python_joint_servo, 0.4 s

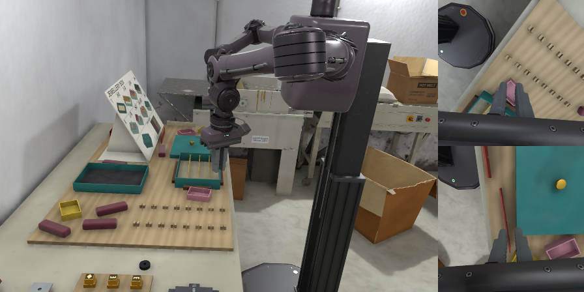R joints 93 71 -113 123 -72 -10 -133, 357 -290 101, 0 0 -100, 100 5 0, 12. L joints 106 62 -118 131 -74 -3 100, 349 230 152, 1 -1 -100, 83 56 0, 12. Torso joints 836. Base. Camera 390 1134 592, -4 -92 -38, -100 2 6
right.servo_j([1.620, 1.241, -1.976, 2.143, -1.256, -0.183, -2.322])
right.gripper.move(0.012)
left.servo_j([1.851, 1.085, -2.052, 2.287, -1.293, -0.060, 1.752])
left.gripper.move(0.012)
torso.move(0.836)
base.move(0.000, 0.000, 0.000)

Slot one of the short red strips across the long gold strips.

right.servo_j([1.561, 1.203, -2.000, 2.155, -1.200, -0.244, -2.329])
left.servo_j([1.800, 1.225, -2.085, 2.235, -1.291, -0.118, 1.852])
